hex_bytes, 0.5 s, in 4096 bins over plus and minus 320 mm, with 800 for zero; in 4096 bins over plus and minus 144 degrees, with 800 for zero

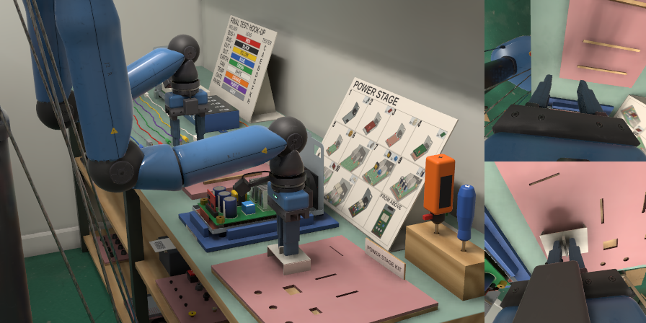R 71 651 1356, 0 100 0, 33 0 -94, 17. L -147 568 1781, 0 100 0, 93 0 36, 50. Base. Camera 704, -1 33 94, 100 3 0

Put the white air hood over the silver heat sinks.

8028007F3800800800FED800800800800800800777800800800
